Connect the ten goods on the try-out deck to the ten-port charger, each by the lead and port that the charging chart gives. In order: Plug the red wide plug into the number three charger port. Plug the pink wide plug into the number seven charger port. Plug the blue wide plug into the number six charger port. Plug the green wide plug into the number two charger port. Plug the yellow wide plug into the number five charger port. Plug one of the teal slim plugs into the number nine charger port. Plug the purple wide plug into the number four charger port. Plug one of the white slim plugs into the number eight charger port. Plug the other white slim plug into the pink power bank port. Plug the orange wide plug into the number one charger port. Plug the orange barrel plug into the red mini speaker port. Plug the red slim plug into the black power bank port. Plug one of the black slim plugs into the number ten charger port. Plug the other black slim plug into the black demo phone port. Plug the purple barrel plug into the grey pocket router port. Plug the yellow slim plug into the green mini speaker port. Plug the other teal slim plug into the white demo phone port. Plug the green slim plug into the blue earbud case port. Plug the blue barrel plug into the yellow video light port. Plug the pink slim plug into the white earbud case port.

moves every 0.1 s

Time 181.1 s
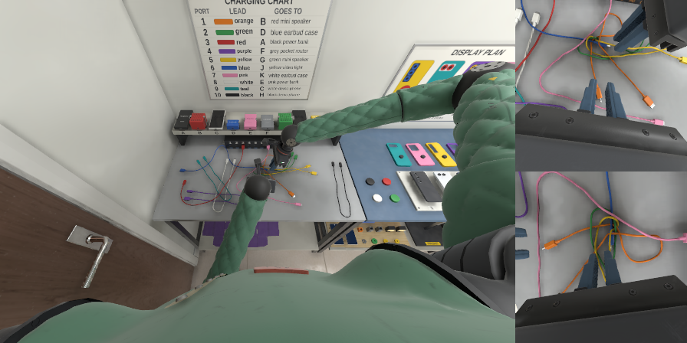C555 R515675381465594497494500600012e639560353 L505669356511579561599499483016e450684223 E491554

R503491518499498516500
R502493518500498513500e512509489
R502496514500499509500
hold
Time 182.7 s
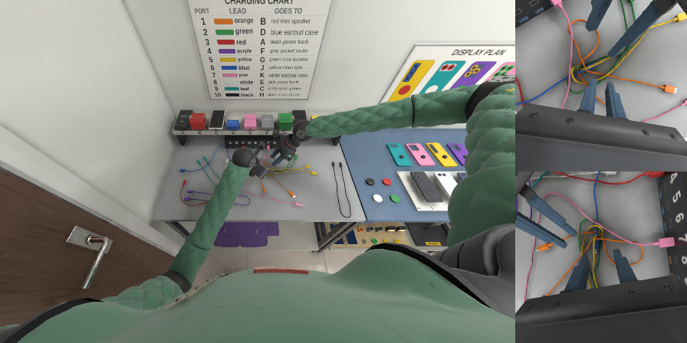C555 R517673388448585495491500600040e646563346 L506676375537586534567501426016e427680256 E491554

L497501502
hold
hold
L500504500500500500497
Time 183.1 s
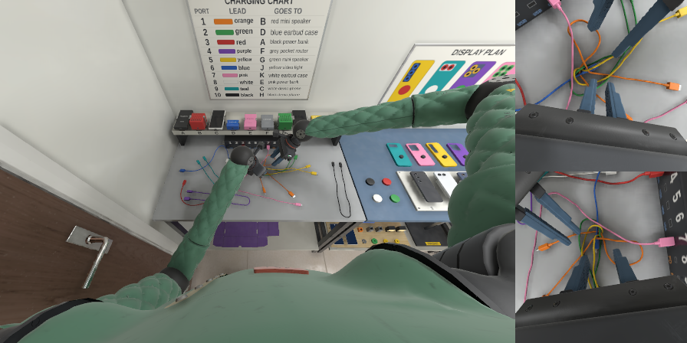C555 R517673388447585495491500600040e646563347 L505677376538586533565501424016e426679258 E491554

L501510502
L501512502499500500500
L501512502
L500510501
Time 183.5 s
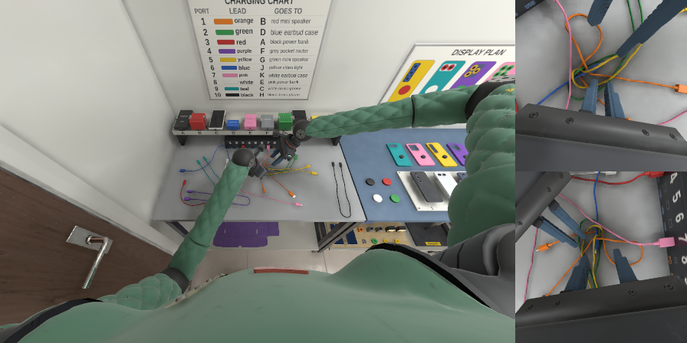C555 R517673388447585495491500600040e646563346 L506682377538587532565500424013e426680257 E491554

L500508499
hold
hold
L499499499
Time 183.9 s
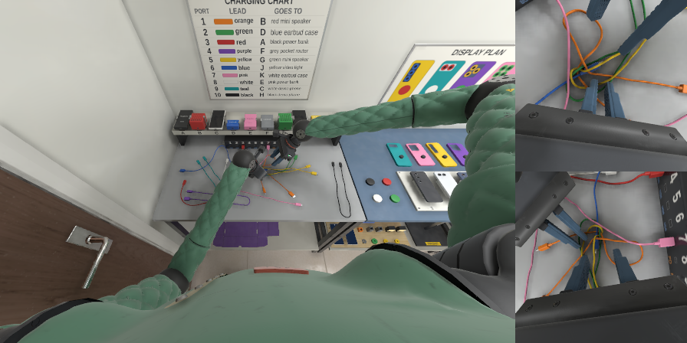C555 R517673388447585495491500600040e646563347 L506684377538587532565500424013e426680256 E491554

L499499499500500499487
hold
hold
hold
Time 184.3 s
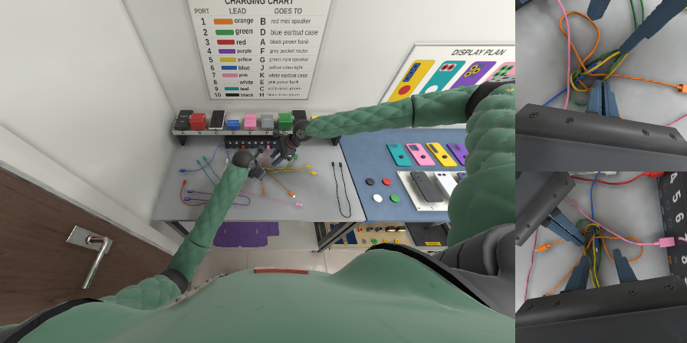C555 R517673388447585495491500600040e646563347 L506684377539587532565499424002e426680256 E491554

hold
hold
hold
hold
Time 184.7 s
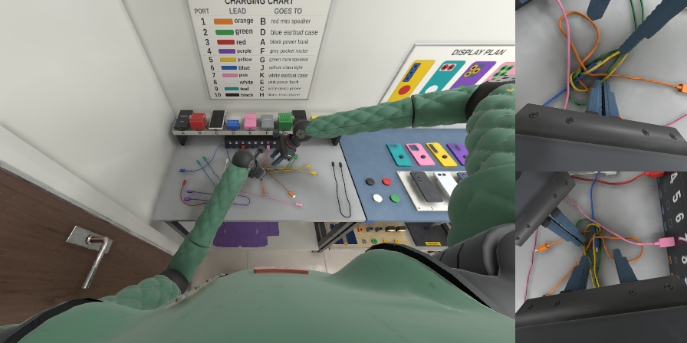C555 R517673388447585495491500600040e646563347 L506684377539587532565499424002e426680256 E491554

hold
hold
L498494496501499500500e505501499
L497490493502498499500
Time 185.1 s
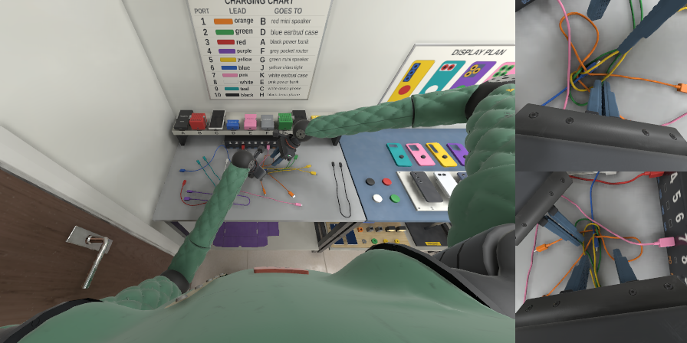C555 R517673388447585495491500600040e646563346 L506683376539586533565500424002e426680255 E491554

L496489490503497497500
L495491488503496497500
L494492487503496497500
L494493488503497497500
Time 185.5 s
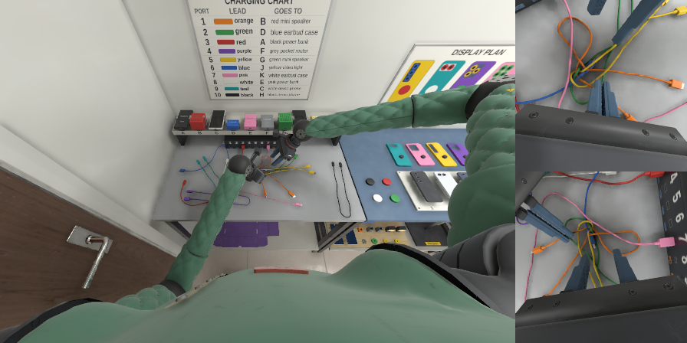C555 R517673388447585495491500600040e646563347 L504680371540583539569500428002e426682249 E491554

L494494489503497497500
L494495489502498498500
L496496493502499499500
hold
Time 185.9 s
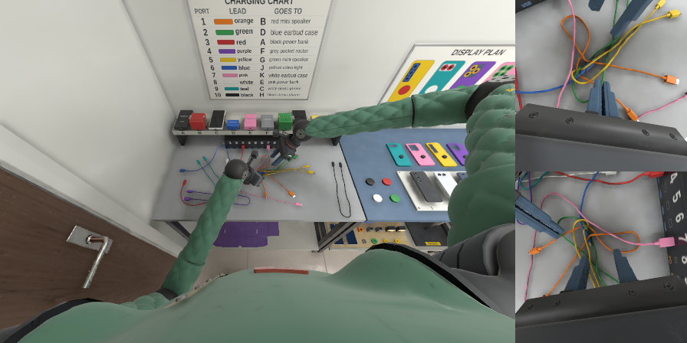C555 R517673389447585495491500600040e646563347 L502678368541581542571501430002e425682243 E491554

hold
hold
hold
hold
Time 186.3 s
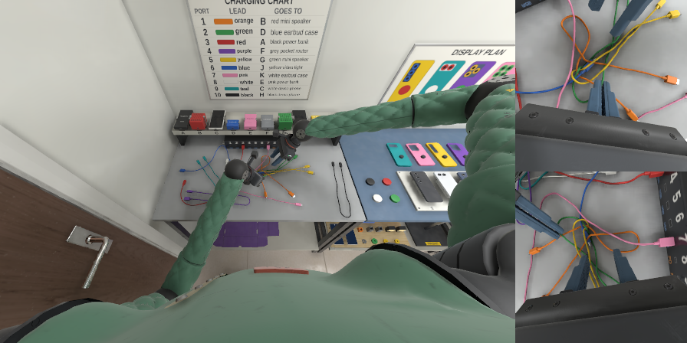C555 R517673388447585495491500600040e646563347 L502678368541581542571501429002e425682242 E491554

hold
hold
R497500501501489496475
R495501504502479491500
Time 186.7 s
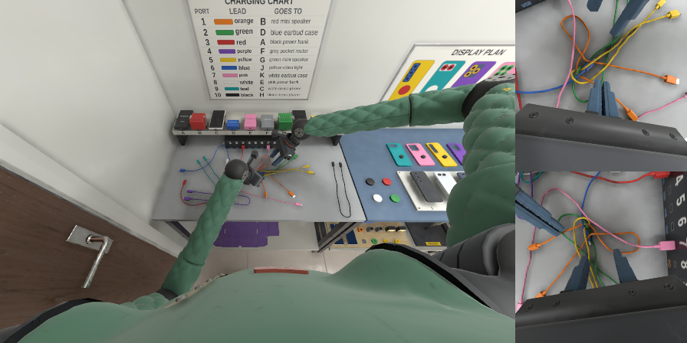C555 R516673389451587491481499598040e644563348 L502678368541581542571501429002e424682243 E491554

R493501505503472488500e466495527
R494501505505469487500e463491528
R495501505507468487500e463492526
R496501503508470488500e465492523
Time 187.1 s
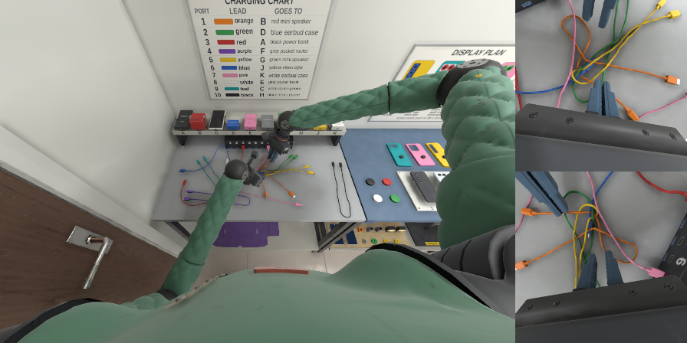C555 R514675391474595482440499580015e631560358 L503679368541581542571500429002e425682242 E491554

R496501503507475490500
R496500503506480492500
R498500502504489496500
hold
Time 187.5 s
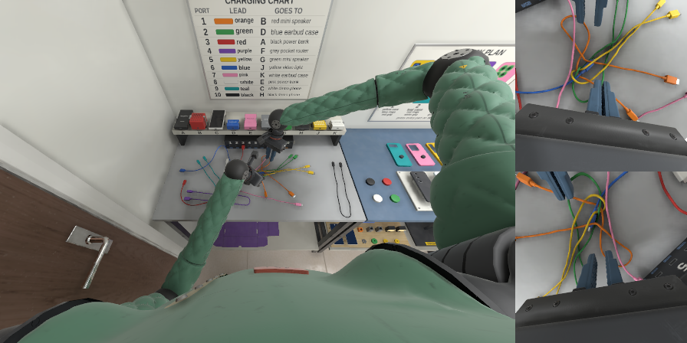C555 R514675393487598484423500564015e623557363 L503678368541581542571501429002e425682242 E491554

hold
hold
hold
R495507495502503498500
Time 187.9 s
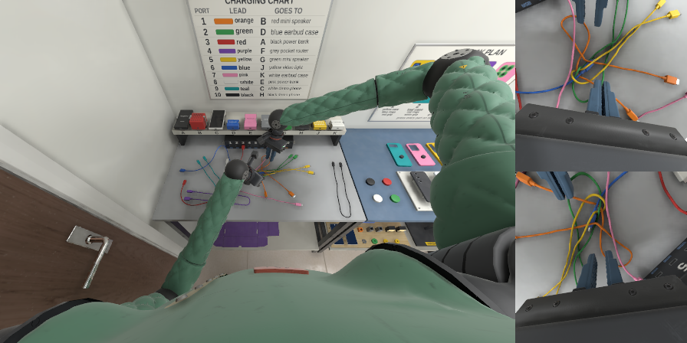C555 R513675393487598485423500564015e622557363 L503678368541581542571501429002e425682242 E491554

R492515492504505496500
R493518492504505496500
R496516496503504498500e486509506
R498513497
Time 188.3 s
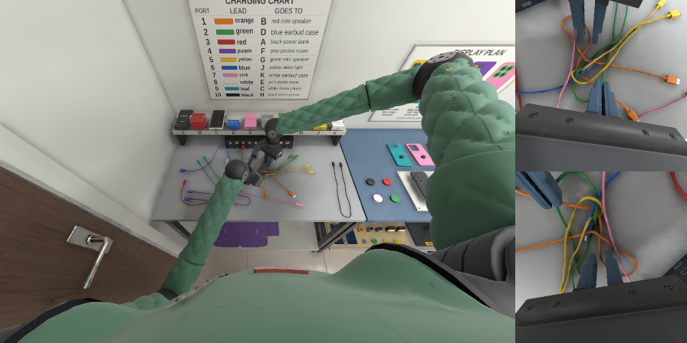C555 R511684391490599490428500569015e618559365 L503678368541581542571501429002e425682242 E491554

R499509498
R501505499
R500501499
hold
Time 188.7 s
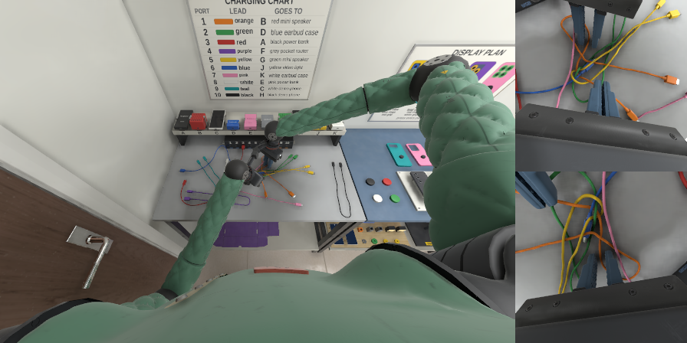C555 R511686390490599490428500569015e617561366 L503678368541581542571501429002e425682242 E491554

R499498499500500499484
hold
hold
hold
hold
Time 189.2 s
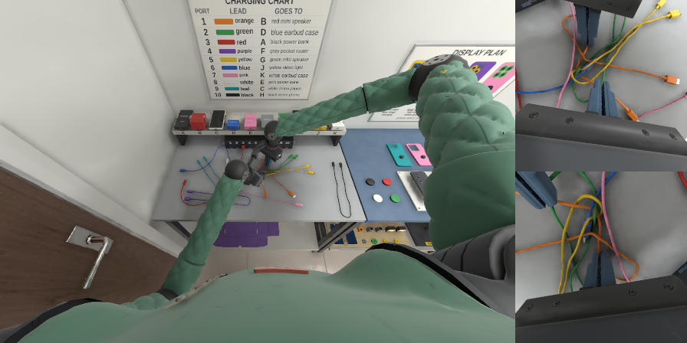C555 R511686391491599490428500569002e617561366 L503678368541581542571501429002e425682242 E491554

hold
L500498494
L500498488
L501499485
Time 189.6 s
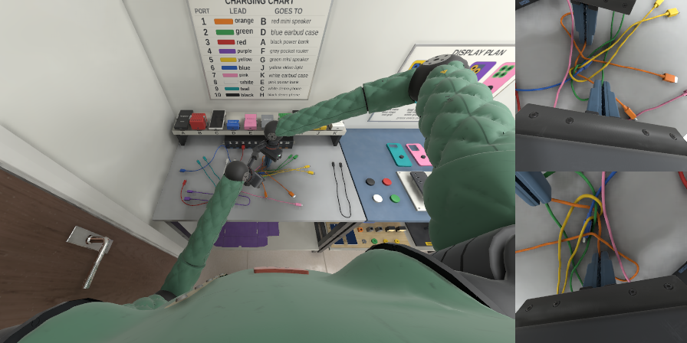C555 R511686390491599490428500569002e617561366 L503678366541581542571501429002e425683240 E491554

L501499485
L501499485
L501499485
L500499486
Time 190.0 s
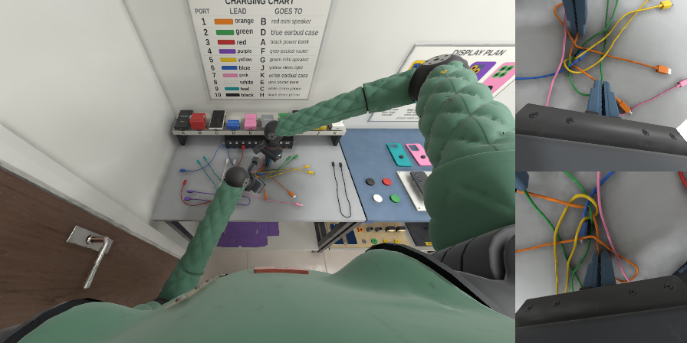C555 R511686391491599490428500569002e617561366 L504678360541581542571501429002e424683235 E491554

L500498488
L500498492
hold
hold
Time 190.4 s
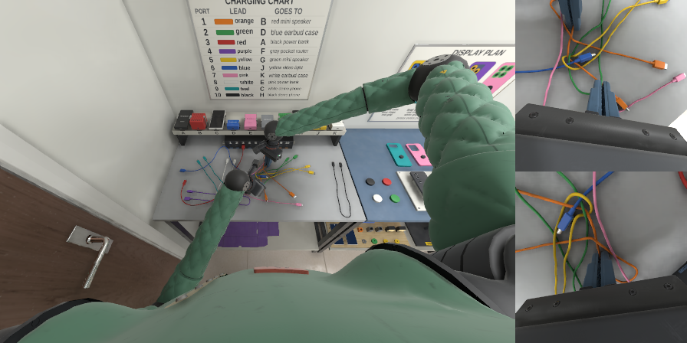C555 R511686391491599490428500569002e617561366 L504678357541581542571501429002e424683233 E491554

hold
hold
hold
L500499494
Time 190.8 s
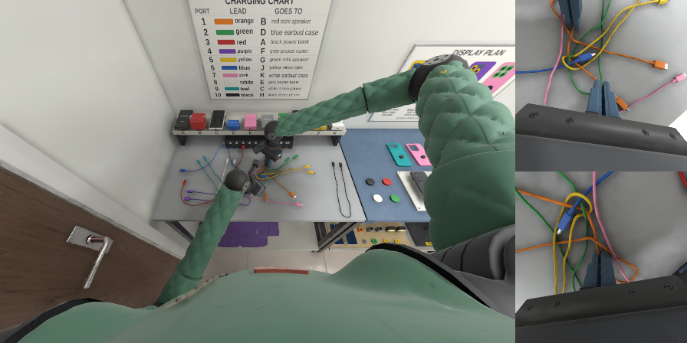C555 R511686391491599490428500569002e617561366 L504678357541581542571501429002e423683233 E491554

L501499489
L502499486
L502498486
L502498487
